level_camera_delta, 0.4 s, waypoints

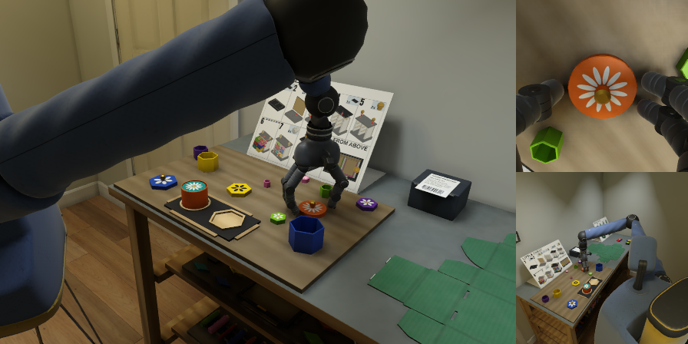R 148 507 904, 0 100 1, -99 0 -17, 77, tips 0 -50 176, 15 49 178, -15 49 178. Base. Camera 545, 1 42 91, 100 -2 0

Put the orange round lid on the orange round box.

R500506499500499500499t500502500i500498500m500498500 B500500500
